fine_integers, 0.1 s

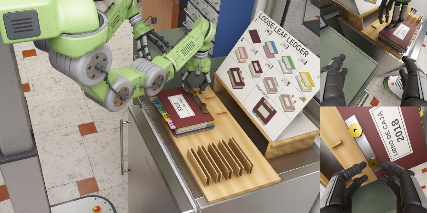R 564 78 89, -1 0 -100, -90 44 1, 30, tips 19 -23 147, 18 23 146, -18 22 147, -18 -23 147. L 489 300 120, 35 -64 -69, -81 -58 12, 126, tips 18 74 147, 18 -74 147, -18 -74 147, -18 74 147. Base. Camera -52 -977 1015, 31 69 -65, 93 -37 5
56399,7803,8850,16666,-26573,-56,2988,1874,-2326,14687,1842,2262,14634,-1842,2244,14658,-1842,-2285,14702,48855,30017,12011,22791,-10999,8787,12610,1842,7399,14658,1842,-7409,14653,-1842,-7409,14653,-1842,7407,14654,0,0,0

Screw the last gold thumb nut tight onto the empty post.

55571,7937,8786,22572,-21798,-83,3005,1878,-2322,14691,1842,2304,14635,-1842,2267,14662,-1842,-2249,14657,48871,30023,12002,22794,-10995,8772,12610,1842,7401,14657,1842,-7410,14652,-1842,-7410,14652,-1842,7409,14652,-14,1,1
